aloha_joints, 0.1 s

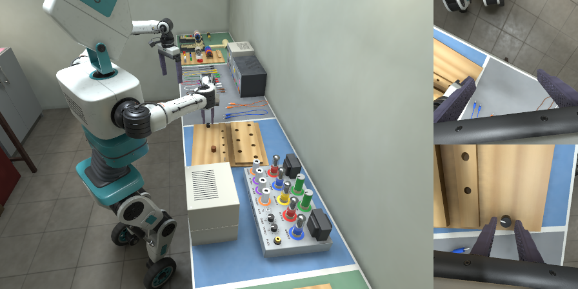R joints 83 1 -100 51 92 -78 9, 559 -13 46, 0 0 -100, -67 74 0, 37. L joints 114 36 -99 92 -71 95 -125, 480 177 283, 0 0 -100, 0 100 0, 128. Torso joints 363. Base. Camera -259 -953 916, 52 56 -64, 72 -69 -1
[1.986, 0.634, -1.730, 1.598, -1.237, 1.652, -2.190, 1.00, 1.455, 0.019, -1.753, 0.894, 1.597, -1.355, 0.150, 0.29, 0.363, 0.000, 0.000, 0.000]

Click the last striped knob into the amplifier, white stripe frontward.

[1.986, 0.634, -1.730, 1.597, -1.237, 1.652, -2.190, 1.00, 1.446, 0.017, -1.748, 0.889, 1.589, -1.354, 0.034, 0.29, 0.363, 0.000, 0.000, 0.000]
